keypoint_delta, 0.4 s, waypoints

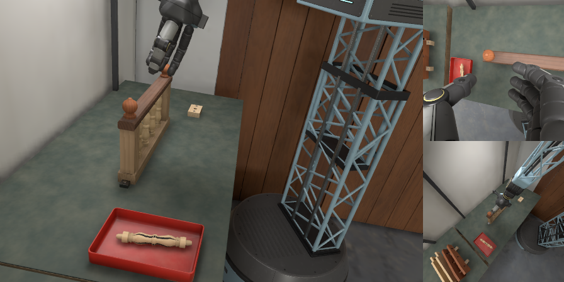R -100 237 788, -32 93 -19, 6 21 97, 65, tips 0 -45 176, 30 43 178, 0 43 178, -30 43 178. Camera 571, 6 49 87, 99 -13 0

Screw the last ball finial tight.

R527495516494489484466490493t500498500i500502500m500502500r500502500
